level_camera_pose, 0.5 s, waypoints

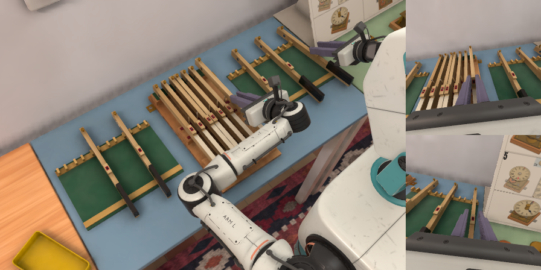R 395 944 937, -53 57 63, 77 0 64, 30. L 105 908 694, -47 57 67, 82 0 58, 13. Base. Camera 1870, 0 85 53, 100 0 0
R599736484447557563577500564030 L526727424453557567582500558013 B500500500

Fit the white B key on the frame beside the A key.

R599738485 L526730424453557567582500558000
